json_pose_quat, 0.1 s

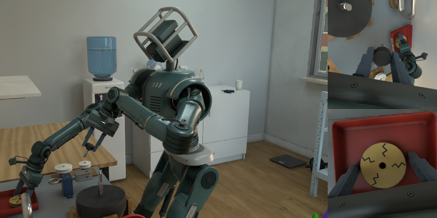R 686 -11 23, 46 9 -88, 19 -98 0, 94. L 440 170 267, 48 -16 -87, 78 -37 50, 32. Base. Camera 707 1333 679, -43 -88 -23, -90 44 1
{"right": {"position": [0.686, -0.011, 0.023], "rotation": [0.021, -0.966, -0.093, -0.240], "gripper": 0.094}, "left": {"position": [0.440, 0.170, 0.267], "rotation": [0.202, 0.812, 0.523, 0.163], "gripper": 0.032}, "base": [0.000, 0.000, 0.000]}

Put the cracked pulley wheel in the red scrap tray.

{"right": {"position": [0.686, -0.011, 0.034]}, "left": {"gripper": 0.021}}
